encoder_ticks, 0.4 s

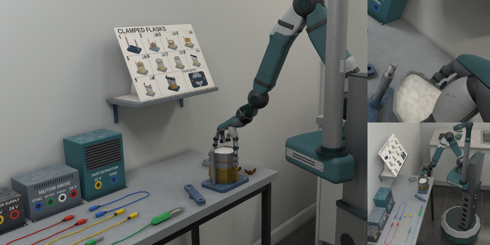R joints -37 18 139 -16 15, 392 281 136, -6 15 -99, 91 42 1, 56, tips 16 -1 125, 15 95 126, 6 45 63. Torso joints 699. Base. Camera -972 971 615, 91 -35 -23, -37 -93 -4
1625,2258,3634,1862,2220,56,16,-1,125,15,95,126,6,45,63,699,0,0,2048

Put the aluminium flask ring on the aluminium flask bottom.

1625,2277,3634,1842,2220,41,17,37,122,17,57,124,6,45,64,699,0,0,2048
